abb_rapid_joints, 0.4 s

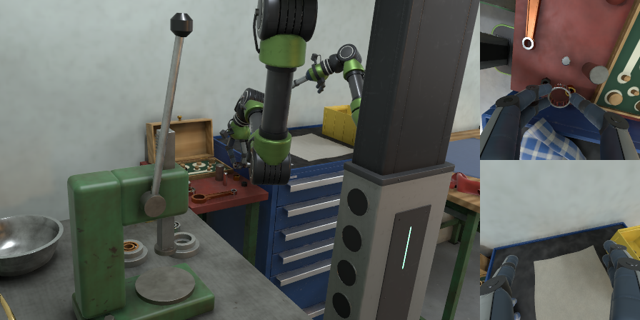R joints 19 13 122 49 -93 81, 627 -299 1192, 76 -9 -64, -12 -99 0, 126, tips 0 -75 146, 12 74 147, -12 74 147. L joints -25 1 112 -21 -81 -148, 483 76 975, -4 -1 -100, 98 18 -4, 26, tips 0 23 145, 12 -20 146, -12 -21 146. Torso joints 735. Base. Camera -764 840 1489, 80 -50 -33, -51 -86 6
T_ROB_R: MoveAbsJ [19.2,12.8,122.5,48.9,-92.5,80.6], vmax, fine, tool0;
T_ROB_R: g_MoveTo 126.1;
T_ROB_R: Set_thumb [0.0,-74.9,145.6];
T_ROB_R: Set_index [11.5,73.7,146.7];
T_ROB_R: Set_middle [-11.5,73.7,146.7];
T_ROB_L: MoveAbsJ [-24.5,1.0,112.0,-20.7,-81.3,-148.0], vmax, fine, tool0;
T_ROB_L: g_MoveTo 26.1;
T_ROB_L: Set_thumb [0.0,22.7,144.6];
T_ROB_L: Set_index [11.5,-20.3,146.4];
T_ROB_L: Set_middle [-11.5,-20.8,146.5];
Set_torso [735.3];
Set_base [0.0,0.0,0.0];

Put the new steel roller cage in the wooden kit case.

T_ROB_R: MoveAbsJ [19.2,12.8,122.5,48.9,-92.6,80.6], vmax, fine, tool0;
T_ROB_R: Set_index [11.5,73.6,146.8];
T_ROB_R: Set_middle [-11.5,73.6,146.8];
T_ROB_L: MoveAbsJ [-19.7,10.2,100.5,-15.0,-75.8,-156.8], vmax, fine, tool0;
T_ROB_L: g_MoveTo 11.3;
T_ROB_L: Set_thumb [0.0,13.1,141.4];
T_ROB_L: Set_index [11.5,-12.2,143.8];
T_ROB_L: Set_middle [-11.5,-12.8,143.9];
